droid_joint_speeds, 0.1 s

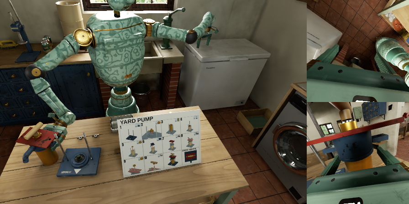R joints 42 72 -100 89 -2 -104 2, 395 -629 118, 67 -74 3, -74 -67 0, 110. L joints 90 27 77 87 47 132 19, 232 677 313, 0 0 -100, 0 -100 0, 110. Torso joints 386. Base. Camera 1117 -520 850, -60 48 -64, 59 80 4

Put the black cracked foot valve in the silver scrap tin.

[-0.10, 0.00, 0.04, 0.21, 0.21, -0.17, 0.00, 0.00, 0.00, 0.00, 0.00, -0.01, 0.00, 0.00, 0.00, 0.00, -0.001, 0.000, 0.000, 0.00]
